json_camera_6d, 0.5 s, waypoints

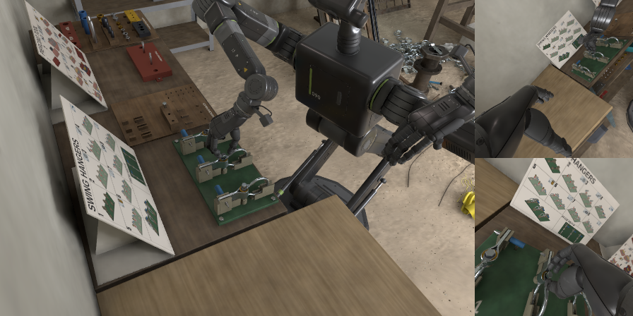R -38 -19 1109, -3 70 71, -96 18 -21, 18, tips 15 30 124, 23 63 125, 6 64 125, -10 40 66, -22 39 59. L 370 -20 806, -2 70 71, 98 -14 16, 96, tips 15 12 123, 21 -106 124, 4 -106 125, -13 -107 122, -28 -104 102. Base. Camera 861, 2 -71 -71
{"right": {"position": [-0.038, -0.019, 1.109], "rotation": [0.278, 0.691, -0.667, -0.960, 0.181, -0.212], "gripper": 0.018, "thumb": [0.015, 0.030, 0.124], "index": [0.023, 0.063, 0.125], "middle": [0.006, 0.064, 0.125], "ring": [-0.010, 0.040, 0.066], "little": [-0.022, 0.039, 0.059]}, "left": {"position": [0.370, -0.020, 0.806], "rotation": [-0.215, -0.696, 0.685, 0.976, -0.140, 0.165], "gripper": 0.096, "thumb": [0.015, 0.012, 0.123], "index": [0.021, -0.106, 0.124], "middle": [0.004, -0.106, 0.125], "ring": [-0.013, -0.107, 0.122], "little": [-0.028, -0.104, 0.102]}, "base": [0.000, 0.000, 0.000]}

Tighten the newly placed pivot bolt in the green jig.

{"right": {"position": [-0.040, -0.020, 1.110], "rotation": [0.957, 0.223, -0.189, -0.291, 0.677, -0.676], "gripper": 0.019, "thumb": [0.015, 0.030, 0.125], "index": [0.024, 0.063, 0.125], "middle": [0.006, 0.065, 0.125], "ring": [-0.010, 0.040, 0.066], "little": [-0.021, 0.039, 0.059]}, "left": {"position": [0.370, -0.020, 0.806], "rotation": [-0.215, -0.695, 0.686, 0.976, -0.140, 0.165], "gripper": 0.096, "thumb": [0.015, 0.012, 0.123], "index": [0.021, -0.106, 0.124], "middle": [0.004, -0.106, 0.125], "ring": [-0.013, -0.107, 0.122], "little": [-0.028, -0.104, 0.102]}, "base": [0.000, 0.000, 0.000]}
